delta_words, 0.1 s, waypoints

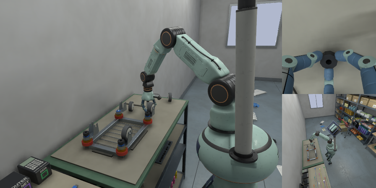R 29 570 1213, 0 100 -1, -91 0 -42, 26, tips 0 -21 146, 18 10 146, -18 10 146. Base. Camera 607, -2 34 94, 100 4 0

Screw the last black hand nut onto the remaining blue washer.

R left 2 up 57 near 1 cw 1 close 15t500509496i487493493m512493494 B500500500
